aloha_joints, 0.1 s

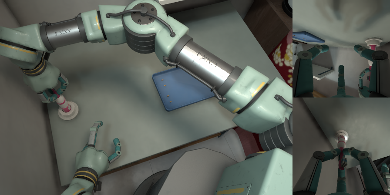R joints 93 14 -99 59 -115 101 19, 625 -101 980, 0 0 -100, -100 9 0, 6, tips 0 -10 145, 10 6 145, -8 6 145. L joints 18 7 -31 123 70 -96 -38, 430 -73 928, 33 -76 -56, 55 64 -54, 74, tips 0 45 146, 39 -23 147, -39 -22 147. Torso joints 407. Camera 238 26 1616, 19 -38 -91, -86 -52 4
[0.309, 0.129, -0.533, 2.150, 1.217, -1.676, -0.662, 0.52, 0.000, 0.045, 0.146, 0.039, -0.023, 0.147, -0.039, -0.022, 0.147, 1.617, 0.242, -1.724, 1.037, -2.015, 1.767, 0.329, 0.04, 0.000, -0.010, 0.145, 0.010, 0.006, 0.145, -0.008, 0.006, 0.145, 0.407]

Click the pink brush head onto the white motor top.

[0.309, 0.129, -0.533, 2.150, 1.217, -1.676, -0.662, 0.52, 0.000, 0.045, 0.146, 0.039, -0.023, 0.147, -0.039, -0.022, 0.146, 1.612, 0.243, -1.724, 1.037, -2.015, 1.764, 0.331, 0.15, 0.000, 0.009, 0.133, -0.013, -0.008, 0.126, 0.015, -0.009, 0.125, 0.407]
